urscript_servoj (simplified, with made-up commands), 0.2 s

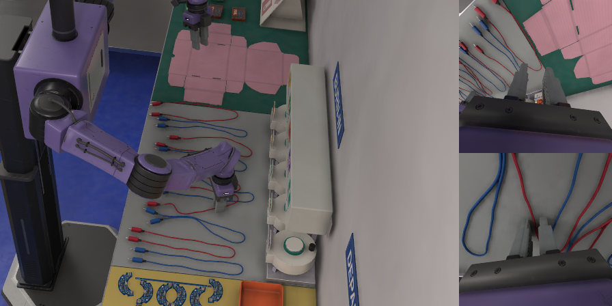R joints 82 28 68 86 -74 -76 62, 511 -115 813, 0 0 -100, -33 94 0, 16. L joints 147 108 44 126 -53 -119 26, 385 401 1033, 14 -11 -98, 64 77 0, 28. Torso joints 800. Base. Camera 500 -1442 2329, 1 72 -70, 99 7 9
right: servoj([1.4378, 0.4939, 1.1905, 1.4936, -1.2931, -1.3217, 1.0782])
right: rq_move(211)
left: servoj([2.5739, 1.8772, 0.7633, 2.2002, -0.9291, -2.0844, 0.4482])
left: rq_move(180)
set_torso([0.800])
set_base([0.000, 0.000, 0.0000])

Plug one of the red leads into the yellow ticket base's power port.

right: servoj([1.4378, 0.4929, 1.1899, 1.4918, -1.2915, -1.3221, 1.0761])
right: rq_move(254)
set_base([0.000, 0.000, 0.0001])
